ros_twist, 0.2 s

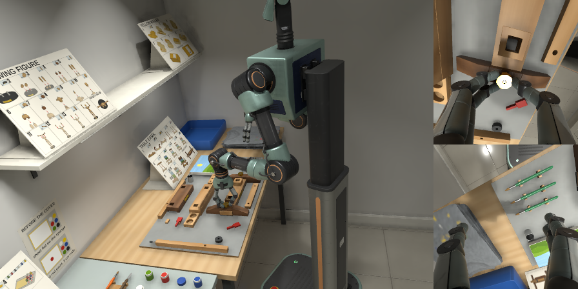R 433 -238 162, 0 0 -100, 0 100 0, 126, tips 0 -75 146, 12 74 147, -12 74 147. L 256 258 64, 0 0 -100, -85 -53 0, 18, tips 0 18 145, 12 -19 146, -12 -17 146. Base. Camera -673 1231 992, 63 -66 -42, -76 -63 -15

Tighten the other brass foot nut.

right_twist: {linear: {x: 0.000, y: 0.000, z: 0.000}, angular: {x: 0.00, y: 0.00, z: 0.00}}
right_gripper: {position: 0.126}
right_thumb: {thumb_x: 0.000, thumb_y: 0.000, thumb_z: 0.000}
right_index: {index_x: 0.000, index_y: 0.000, index_z: 0.000}
right_middle: {middle_x: 0.000, middle_y: 0.000, middle_z: 0.000}
left_twist: {linear: {x: -0.002, y: 0.003, z: 0.000}, angular: {x: 0.00, y: 0.00, z: -2.07}}
left_gripper: {position: 0.003}
left_thumb: {thumb_x: 0.000, thumb_y: 0.000, thumb_z: 0.000}
left_index: {index_x: 0.000, index_y: 0.000, index_z: 0.000}
left_middle: {middle_x: 0.000, middle_y: 0.000, middle_z: 0.000}
cmd_vel: {linear: {x: 0.000, y: 0.000}, angular: {z: 0.00}}
